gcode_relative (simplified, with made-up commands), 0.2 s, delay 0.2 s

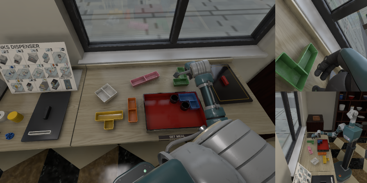R 416 -571 102, -8 -33 -94, 91 -41 6, 17, tips 15 31 124, 24 62 125, 7 62 125, -10 40 66, -22 39 59. Base. Head -29 56. Camera 114 -40 701, 49 -27 -83, -49 -87 0

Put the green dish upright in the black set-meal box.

G91 G1 X6.1 Y-2.8 Z-14.0 A0.0 B-0.1 C-0.7 S16.8
